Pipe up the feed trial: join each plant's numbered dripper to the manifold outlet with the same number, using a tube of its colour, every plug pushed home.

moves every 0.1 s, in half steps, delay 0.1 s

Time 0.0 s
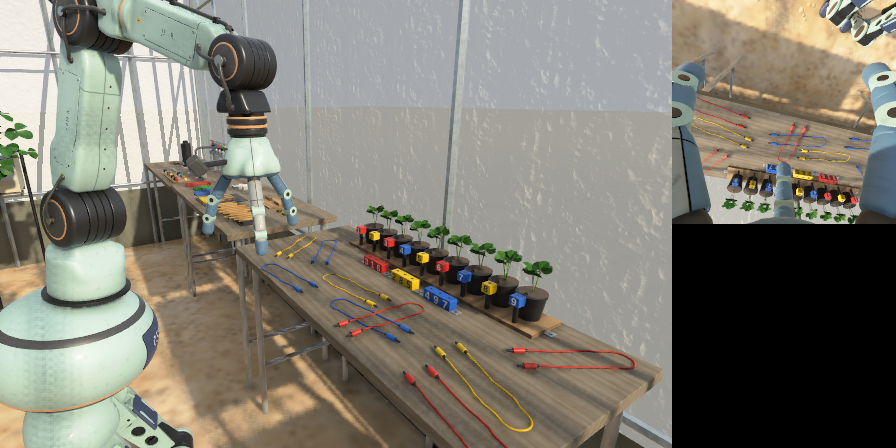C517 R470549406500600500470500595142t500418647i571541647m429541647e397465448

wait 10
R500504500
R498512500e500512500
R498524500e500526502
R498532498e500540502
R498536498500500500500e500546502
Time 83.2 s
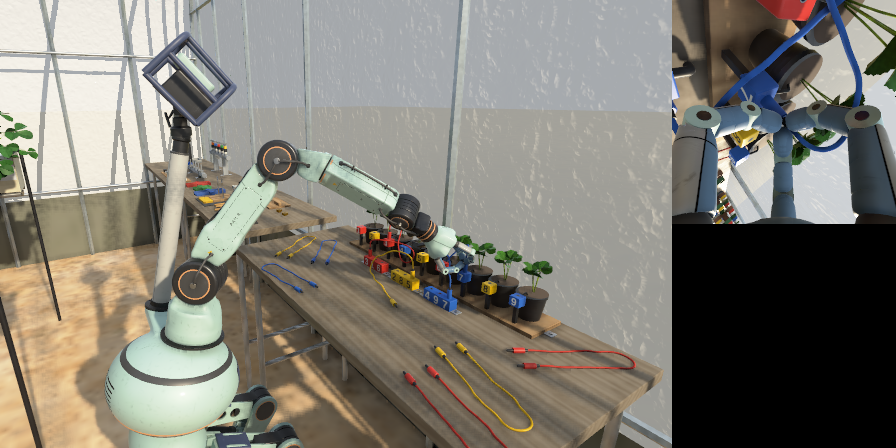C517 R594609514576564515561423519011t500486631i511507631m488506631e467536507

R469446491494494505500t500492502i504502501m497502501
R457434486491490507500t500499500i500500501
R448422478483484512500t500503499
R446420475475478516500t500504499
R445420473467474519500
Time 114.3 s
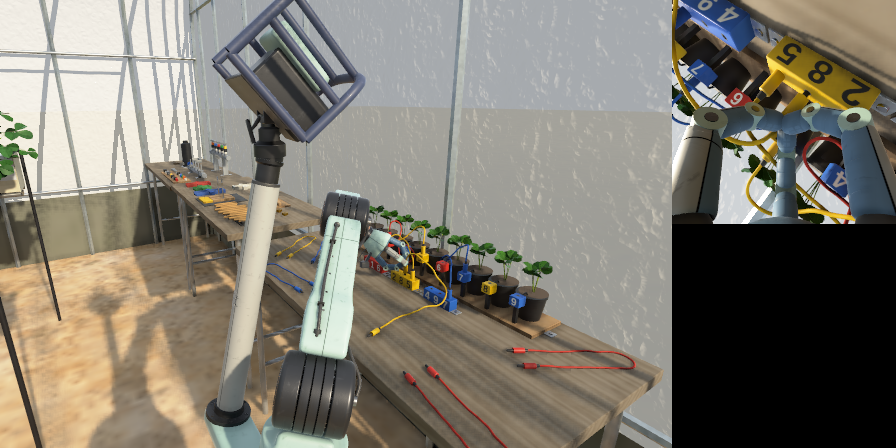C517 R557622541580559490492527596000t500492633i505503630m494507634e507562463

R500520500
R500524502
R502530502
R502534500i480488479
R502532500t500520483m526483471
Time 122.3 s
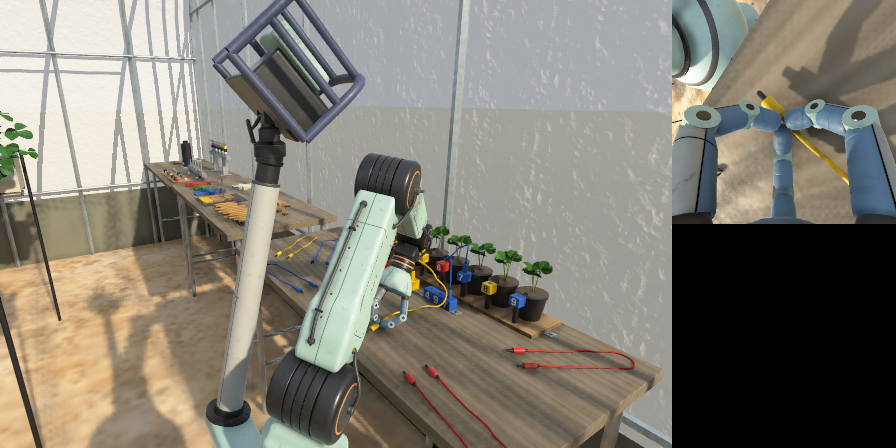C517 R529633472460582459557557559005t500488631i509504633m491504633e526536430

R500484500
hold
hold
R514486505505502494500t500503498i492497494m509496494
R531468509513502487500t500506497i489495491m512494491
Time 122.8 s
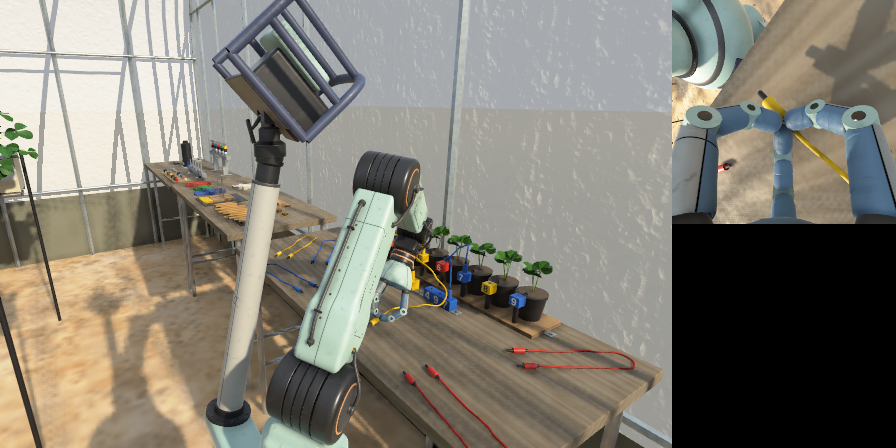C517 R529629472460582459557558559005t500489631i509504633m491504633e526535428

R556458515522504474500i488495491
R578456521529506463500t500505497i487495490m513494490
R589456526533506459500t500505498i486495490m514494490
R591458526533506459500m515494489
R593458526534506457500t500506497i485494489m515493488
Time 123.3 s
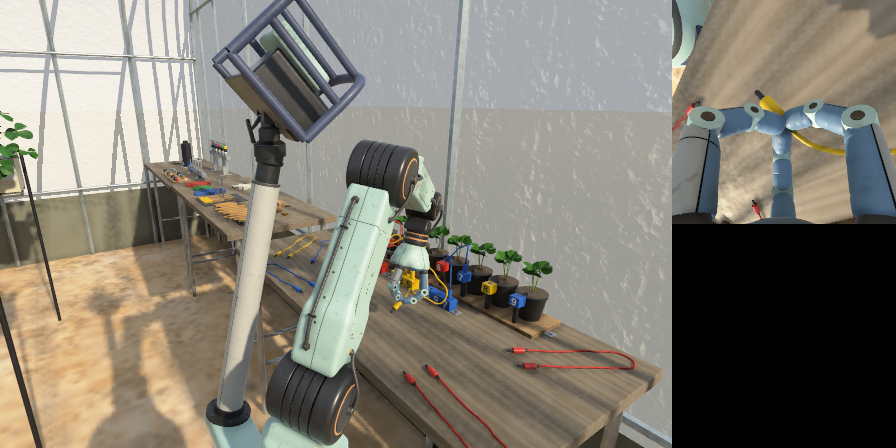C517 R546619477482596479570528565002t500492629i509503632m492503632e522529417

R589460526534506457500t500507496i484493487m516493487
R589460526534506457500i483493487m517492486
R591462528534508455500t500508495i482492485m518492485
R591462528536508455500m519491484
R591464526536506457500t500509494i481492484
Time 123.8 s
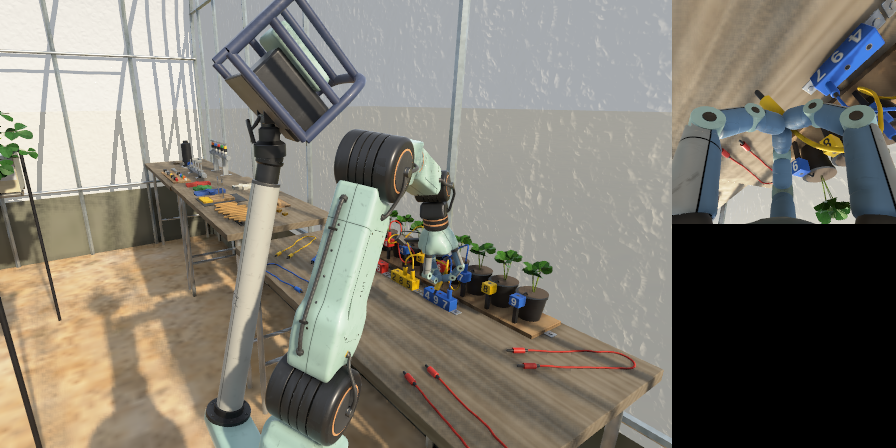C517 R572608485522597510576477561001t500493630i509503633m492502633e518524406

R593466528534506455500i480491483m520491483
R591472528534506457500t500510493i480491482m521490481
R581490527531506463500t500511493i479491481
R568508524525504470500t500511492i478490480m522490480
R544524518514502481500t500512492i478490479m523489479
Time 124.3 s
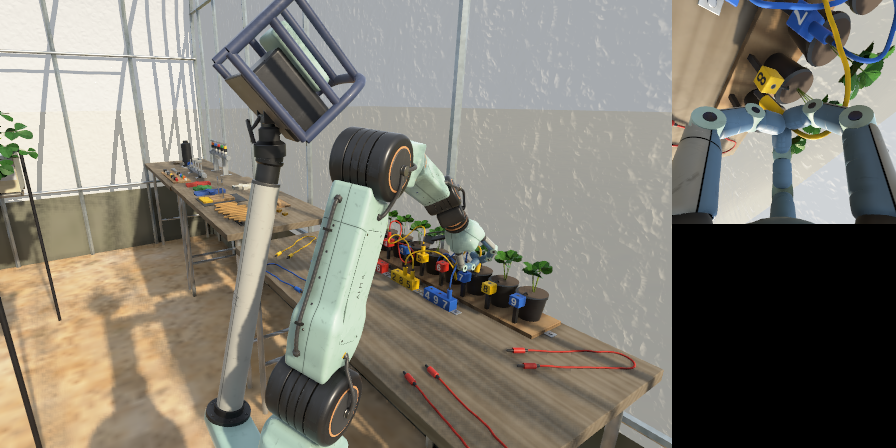C517 R598599493557575535561434543001t500493630i509502633m492502633e517523403

R519528510t500512491i477489478m523489478
R506518503502500498500t500513491m524488477
R502506500t500510493i479491482m521490481
hold
hold
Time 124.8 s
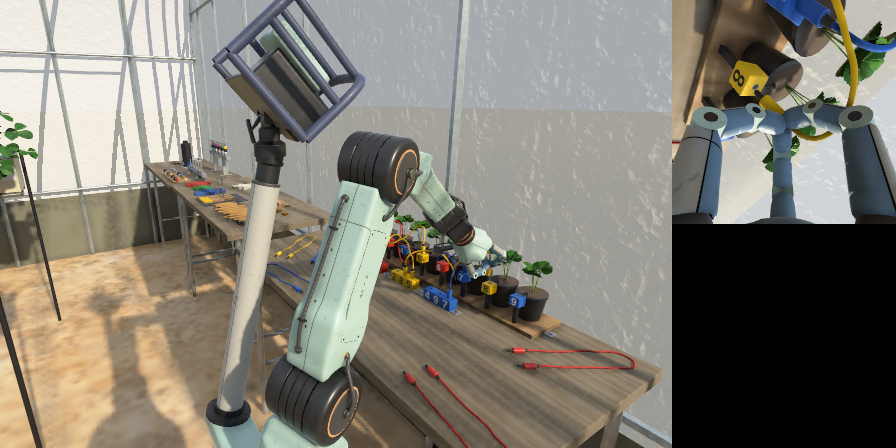C517 R604604495563567539556426538000t500493630i509503634m492503634e520525407

R502506500506500495500
R502510500511500491500
R502510500
R504508502
R508506501
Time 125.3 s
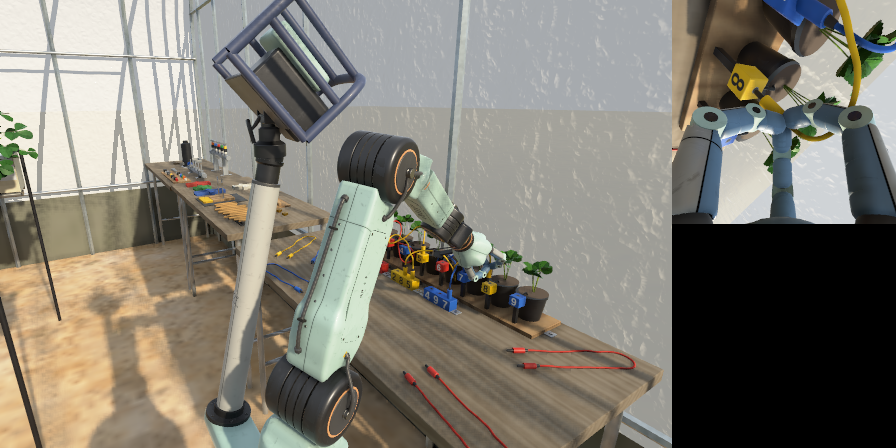C517 R604605495566563542553422534000t500493630i509503634m492503634e520525407

R508506499
R506506499
R506506499
R504506500
R500506500t500511492i478490480m523489479
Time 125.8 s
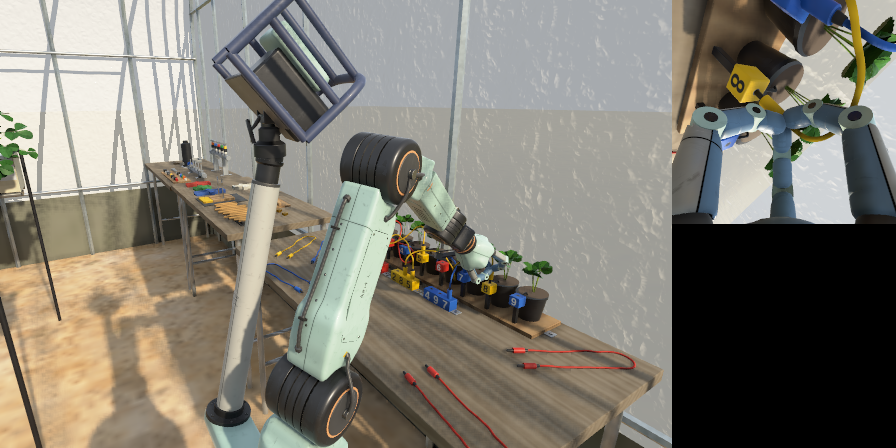C517 R606607496566563542553422534000t500493630i509503634m492503634e521525408

R500508500t500513490i476489477m524488476
R500510500t500514489i474488474m526487473
Rt500515488i473487472m527486471
R500508500
hold
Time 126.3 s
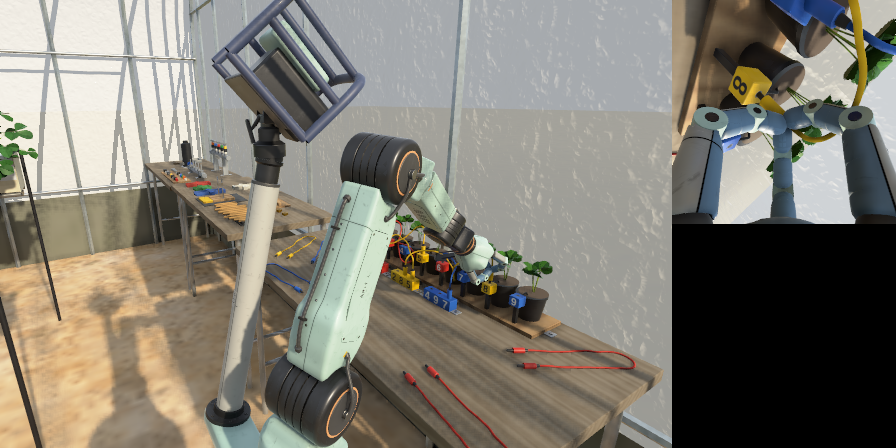C517 R606607496566562542552422534000t500494630i509503634m492503634e521525408

hold
R502514500
R502520500
R502520502
R500524500
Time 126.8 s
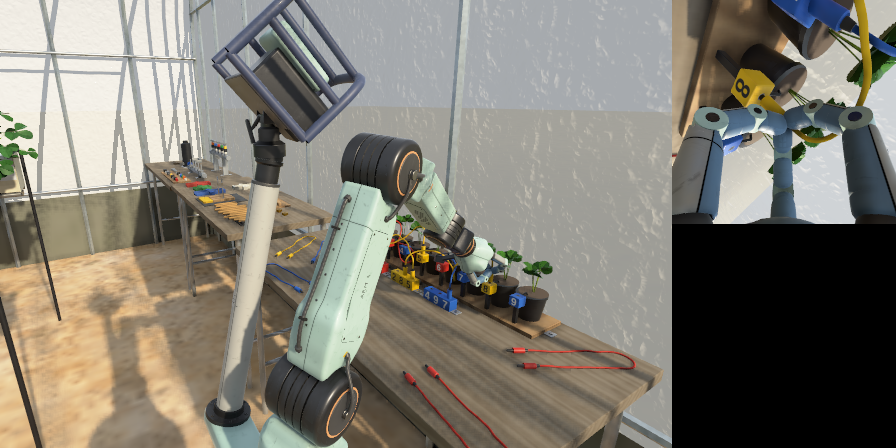C517 R606608496566562542552422534000t500494630i509504634m492504634e521525409

R502528502m528485471
R502532502t500514488
R504534502
R504534502
R504534502
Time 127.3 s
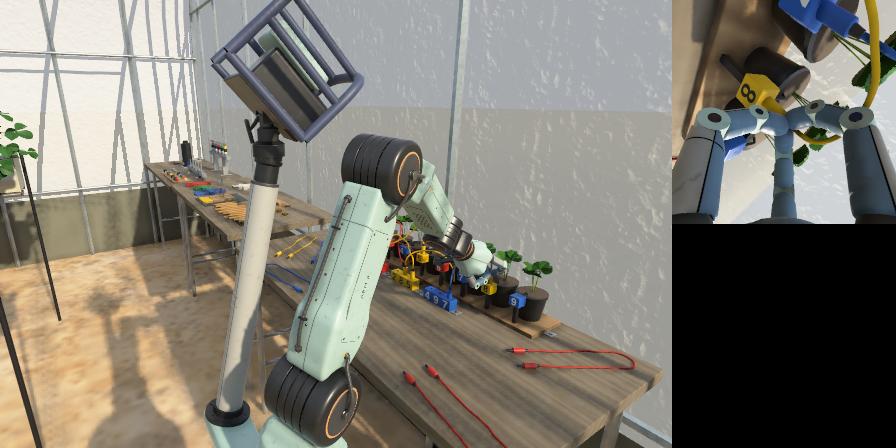C517 R605610495566561543552421533000t500496630i509505634m492505634e522526409

hold
R506522503
R506512503
R504502504
R504496504t500513488
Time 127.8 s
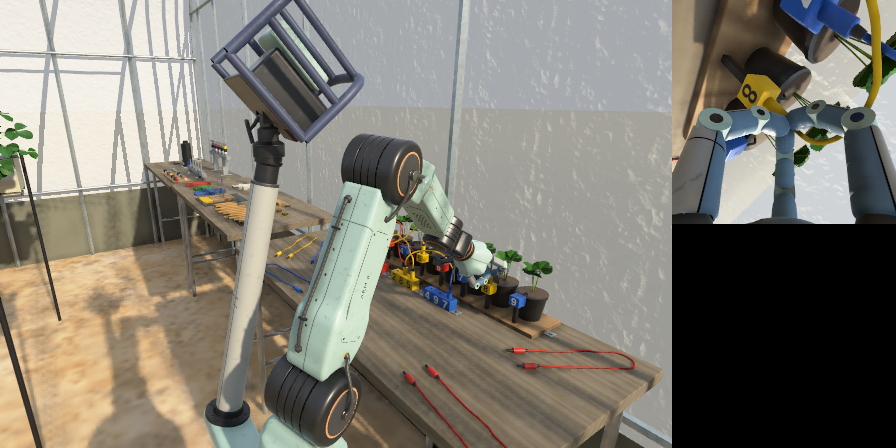C517 R605610495566562542552422534000t500497630i509505634m492505634e521526409

R504494502
Ri472485471
Rm528485470
R502498502
hold
R502504502t500509491i479490479m521490479
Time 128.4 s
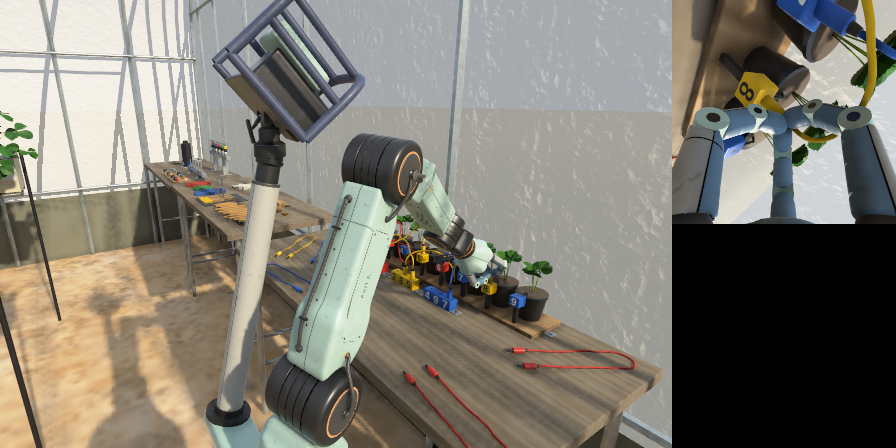C517 R605610495566563542553422534000t500494631i509503635m492503635e521526409

R502510502t500497498i495499491m505499491
R502506502t500488501i506506497m493506497
R500498500t500487503i508507498m491507498
R494480495t500488505i509508501m490507501
R483466487502500500500i506504501m494504501
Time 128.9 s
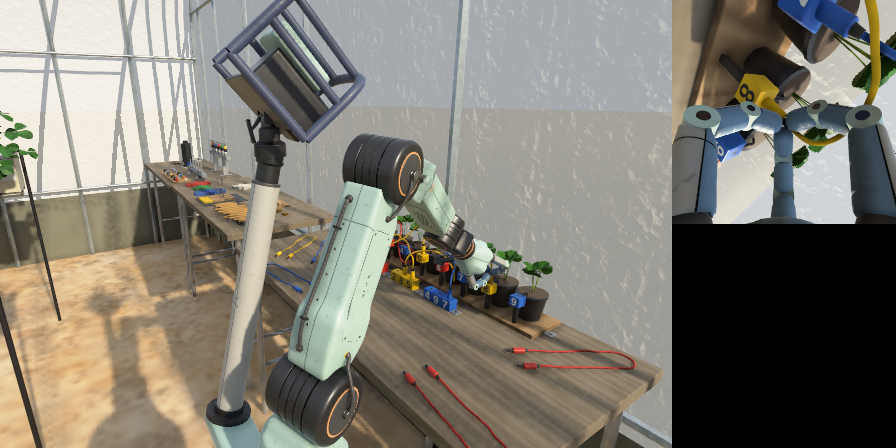C517 R606610496566563542553422534011t500486631i512507631m488507631e521526409

R466452473502504498500t500498500i502501501m499501501
R454448458498510498500t500500499
R457464441484522505500
R466492433471534517500
R488516435464540525500
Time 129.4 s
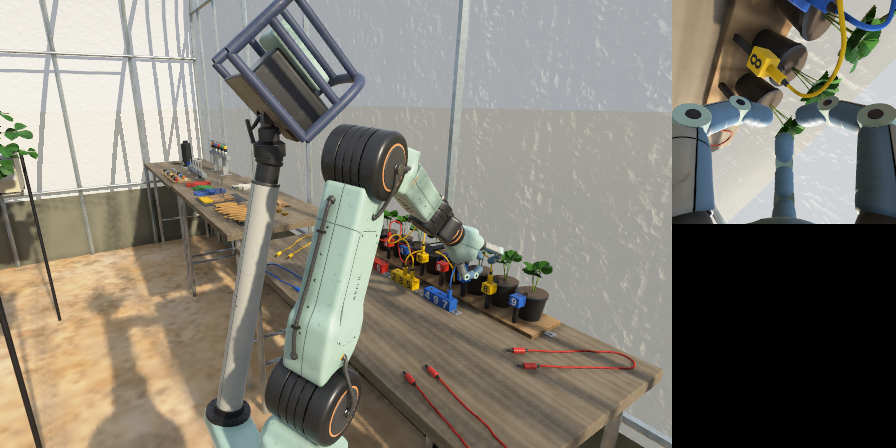C517 R597599486569564534556423532023t500480632i517510633m483510633e513521398

R509528437463542533500
R523536442465540539500
R527538445467538541500
R531538445472538545500
R534536449480536548500
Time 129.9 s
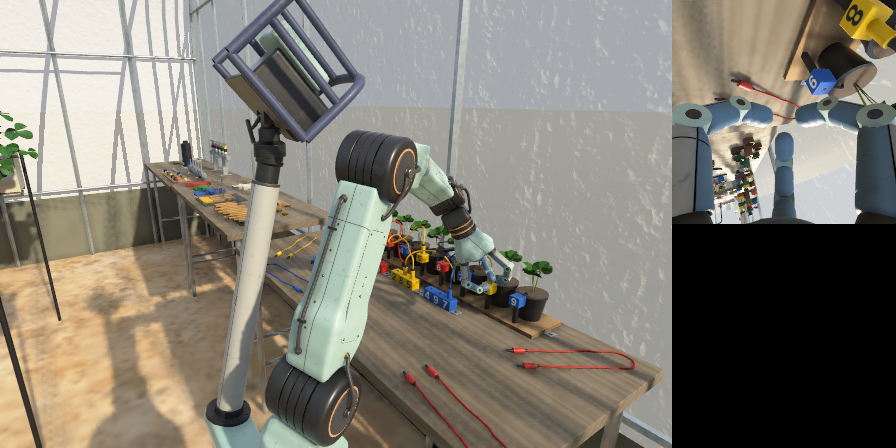C517 R598606468548587488586456526023t500480632i517510633m484510633e520525408

R536536449487534553500
R536536451493530555500
R540536452499526556500
R543536458507522556500
R545536468515518555500
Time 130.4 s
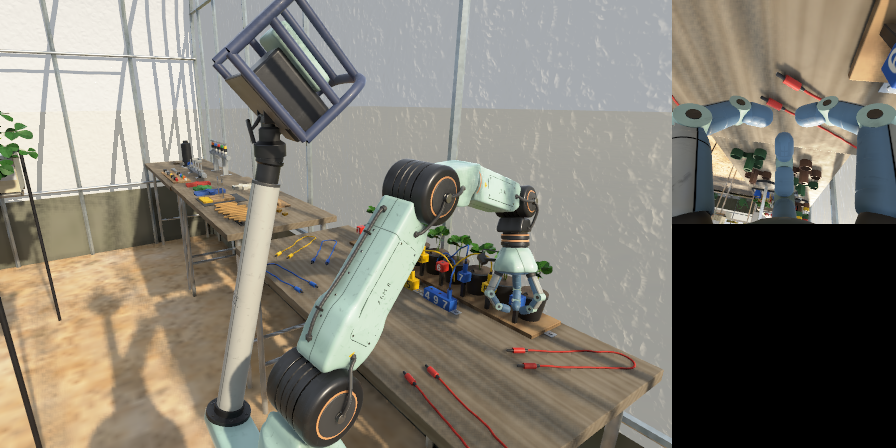C517 R606616454495596472600506500023t500480632i517510633m484510633e542539420

R550538478525512554500
R547546492533502551500
R539554505532496543500
R517548507521496528500
R496536502507498513500
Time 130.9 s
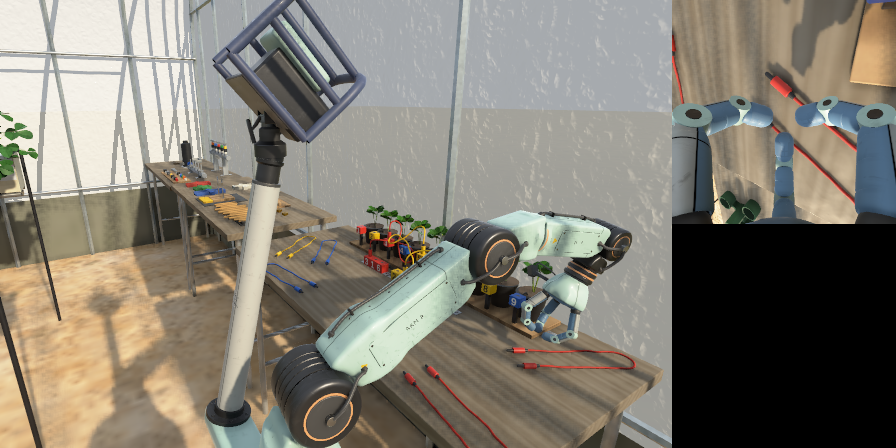C517 R616627450448585495585552502023t500480632i517510633m484510633e569568419

R488516501500500504500
hold
hold
hold
hold
R498502500
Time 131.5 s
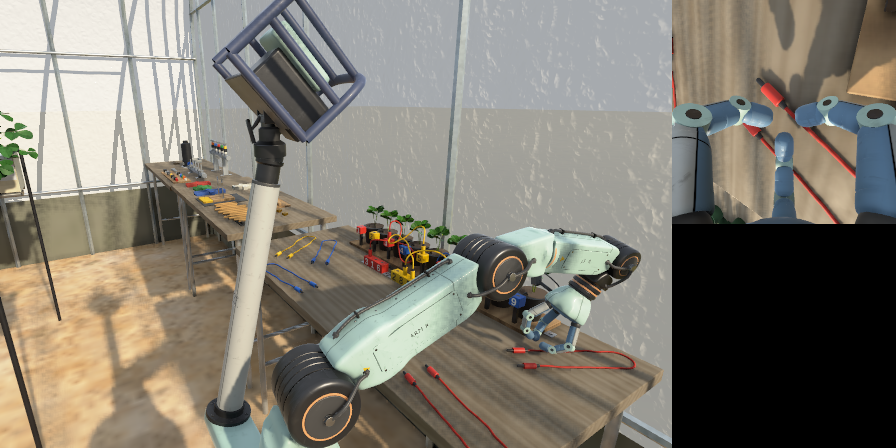C517 R616632450443582497582557504023t500480632i517510633m484510633e572572419

R494506501500502500500
R492506501
R492504499500502500500
R492506499500502500500
R494506499500502500500
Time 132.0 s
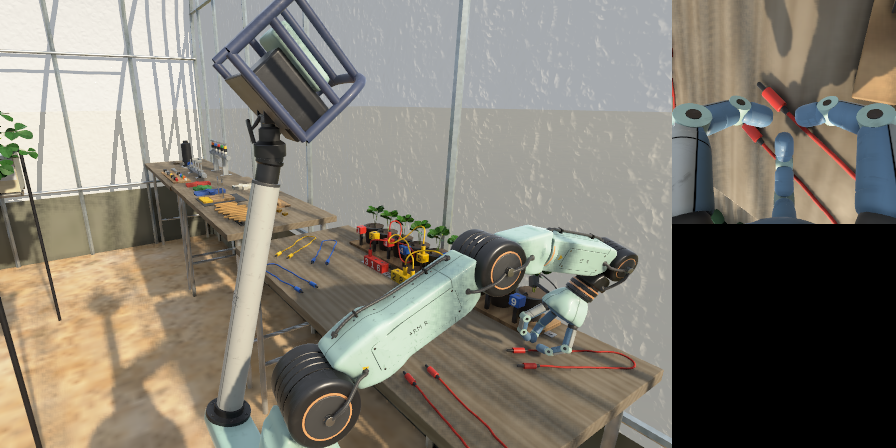C517 R614633450443582498582557503023t500480632i517510633m484510633e570570419

R494506501500502500500
R492506501500502500500
R492506501500502500500
R492504499500502500500
R492506499500502500500
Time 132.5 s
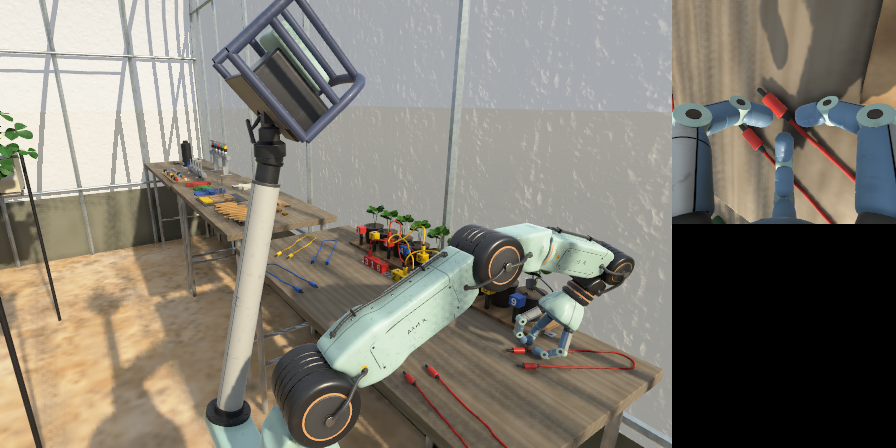C517 R612635450443582499582557501023t500480632i517510633m484510633e569567419

R494506501500502500500
R496508500
R498510500
R500510500
R502510500
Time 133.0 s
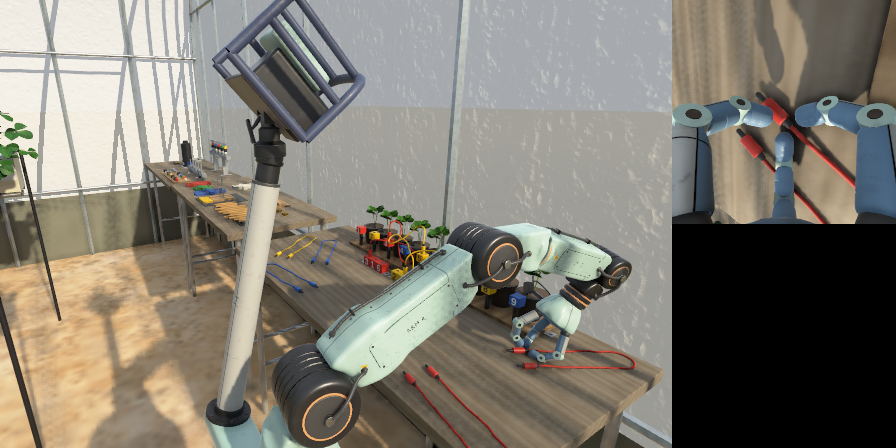C517 R611637450443582500582557500023t500480632i517510632m483509633e568566419

R500500500
Ri499501501
hold
R500500500
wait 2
R500502500500502500500t500505500i495498499m504498500
hold
